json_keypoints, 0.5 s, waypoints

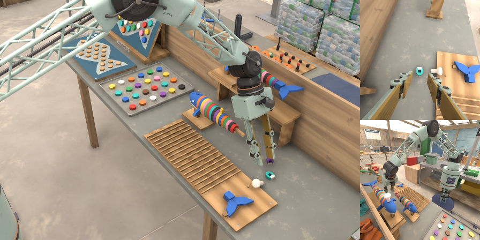R 664 -772 70, -22 -38 -90, -88 48 1, 49. Base. Camera -339 -918 1027, 70 33 -63, 43 -90 0
{"arm": {"points": [689.8, -726.1, 177.4, 694.0, -788.6, 69.4, 633.6, -755.6, 69.9]}, "base": [0.0, 0.0, 0.000]}

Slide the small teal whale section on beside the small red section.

{"arm": {"points": [680.4, -748.0, 149.5, 677.7, -824.6, 50.9, 617.2, -791.8, 51.2]}, "base": [0.0, -0.1, -0.001]}
